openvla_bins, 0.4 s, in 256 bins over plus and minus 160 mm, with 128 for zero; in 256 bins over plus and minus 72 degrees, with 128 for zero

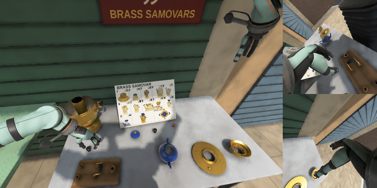R 386 -144 436, -1 77 63, 81 -37 46, 81, tips 13 -10 103, 18 89 104, 3 90 105. L -227 230 498, -3 83 55, -99 4 -12, 35, tips 12 -16 104, 20 -63 106, 5 -63 105. Base. Camera 692, 1 -78 -63

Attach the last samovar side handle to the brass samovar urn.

127 128 127 128 128 128 255 128 128 128 128 128 128 128 128 128 127 128 128 128 128 128 111 128 128 128 128 128 128 128 128 128 136 114 133
